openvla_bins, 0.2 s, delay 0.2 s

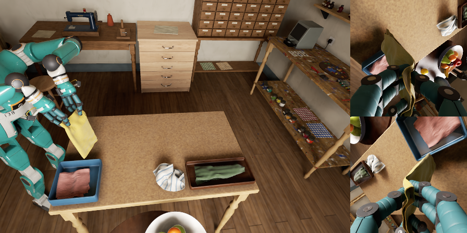R -478 29 900, 43 66 62, -85 7 52, 0, tips 0 -7 146, 12 6 148, -12 5 147. L -448 -20 954, 30 88 36, 86 -8 -51, 0, tips 0 7 146, 12 -4 147, -12 -5 148. Base. Camera 1000, 7 -72 -69

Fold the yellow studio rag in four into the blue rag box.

128 128 128 128 128 128 0 128 128 128 128 128 128 128 128 128 128 128 128 128 128 128 0 128 128 128 128 128 128 128 128 128 138 102 137
